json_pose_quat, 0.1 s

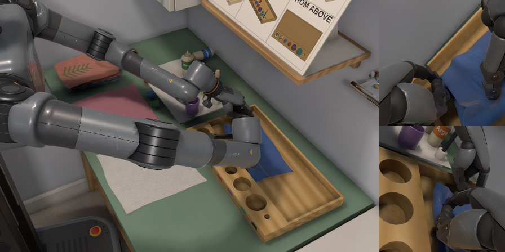R 641 -89 22, 1 3 -100, 40 92 3, 0, tips 35 77 94, 30 110 121, 6 41 65, -13 38 59. L 674 45 20, 4 0 -100, -100 5 -4, 0, tips 35 -77 94, 30 -110 120, 6 -40 65, -13 -38 60. Camera 260 -930 991, 19 70 -69, 96 -27 -1
{"right": {"position": [0.641, -0.089, 0.022], "rotation": [0.001, 0.202, 0.979, 0.016], "gripper": 0.000, "thumb": [0.035, 0.077, 0.094], "index": [0.030, 0.110, 0.121], "middle": [0.006, 0.041, 0.065], "ring": [-0.013, 0.038, 0.059]}, "left": {"position": [0.674, 0.045, 0.020], "rotation": [0.016, -0.688, 0.726, -0.014], "gripper": 0.000, "thumb": [0.035, -0.077, 0.094], "index": [0.030, -0.110, 0.120], "middle": [0.006, -0.040, 0.065], "ring": [-0.013, -0.038, 0.060]}}

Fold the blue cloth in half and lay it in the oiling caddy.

{"right": {"position": [0.642, -0.089, 0.021], "rotation": [0.001, 0.202, 0.979, 0.014], "index": [0.030, 0.107, 0.121], "middle": [0.006, 0.040, 0.065]}, "left": {"position": [0.675, 0.045, 0.018], "rotation": [0.014, -0.689, 0.725, -0.011], "thumb": [0.035, -0.077, 0.095], "index": [0.029, -0.110, 0.121], "ring": [-0.013, -0.037, 0.060]}}
